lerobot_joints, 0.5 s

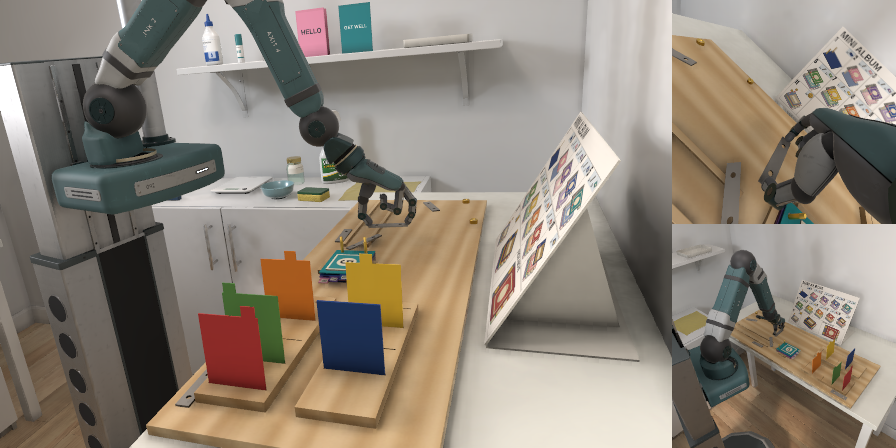R joints -27 36 122 -17 7, 508 250 75, -2 7 -100, 93 37 1, 42, tips 16 9 118, 15 88 119, 6 45 63. Torso joints 723. Base. Camera 992 -650 414, -53 79 -31, 84 53 -9
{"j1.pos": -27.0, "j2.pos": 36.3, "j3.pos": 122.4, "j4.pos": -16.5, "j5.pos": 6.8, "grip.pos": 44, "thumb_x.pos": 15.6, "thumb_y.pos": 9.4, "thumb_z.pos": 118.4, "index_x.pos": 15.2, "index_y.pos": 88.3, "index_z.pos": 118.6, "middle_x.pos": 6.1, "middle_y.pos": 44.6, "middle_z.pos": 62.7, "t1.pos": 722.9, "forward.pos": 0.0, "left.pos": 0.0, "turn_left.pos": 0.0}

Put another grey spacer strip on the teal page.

{"j1.pos": -20.4, "j2.pos": 29.8, "j3.pos": 135.6, "j4.pos": -23.8, "j5.pos": 6.1, "grip.pos": 28, "thumb_x.pos": 15.3, "thumb_y.pos": 16.0, "thumb_z.pos": 116.9, "index_x.pos": 15.7, "index_y.pos": 76.6, "index_z.pos": 117.7, "middle_x.pos": 6.1, "middle_y.pos": 44.6, "middle_z.pos": 62.6, "t1.pos": 722.8, "forward.pos": 0.0, "left.pos": 0.0, "turn_left.pos": 0.0}
